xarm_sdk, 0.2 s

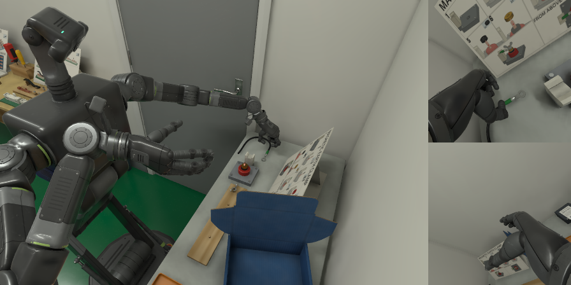R 423 -16 565, 40 90 -13, 90 -42 -14, 96, tips 15 -12 123, 21 106 124, 4 106 125, -13 107 122, -28 104 102. L 459 605 66, -1 -1 -100, -100 3 1, 16, tips 17 -25 107, 17 -68 107, 6 -43 75, -10 -41 66, -21 -39 59. Base. Camera 678 -413 962, -34 67 -66, 89 45 0
right.set_servo_cartesian([423.5, -16.3, 565.1, -134.8, -79.0, 20.2])
right.set_gripper_position(850)
right.move_thumb(14.9, -12.1, 123.1)
right.move_index(21.1, 105.6, 124.2)
right.move_middle(3.9, 106.3, 125.3)
right.move_ring(-12.5, 106.7, 121.6)
right.move_little(-28.1, 104.3, 102.2)
left.set_servo_cartesian([458.8, 604.5, 65.8, 179.5, -0.3, -91.7])
left.set_gripper_position(141)
left.move_thumb(16.8, -24.8, 106.6)
left.move_index(17.2, -68.5, 107.4)
left.move_middle(5.9, -43.1, 74.6)
left.move_ring(-9.9, -40.5, 66.1)
left.move_little(-21.1, -39.3, 59.4)
base.move(0.0, 0.0, 0.0)

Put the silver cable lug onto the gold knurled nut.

right.set_servo_cartesian([423.7, -16.0, 564.8, -134.9, -79.0, 20.2])
right.move_thumb(14.9, -12.0, 123.1)
left.set_servo_cartesian([459.6, 605.6, 51.1, 179.6, 0.0, -90.7])
left.set_gripper_position(139)
left.move_thumb(16.8, -24.7, 106.6)
left.move_index(17.0, -67.8, 107.7)
left.move_middle(5.9, -43.2, 74.7)
left.move_ring(-10.0, -40.2, 65.8)
left.move_little(-21.6, -39.6, 59.3)
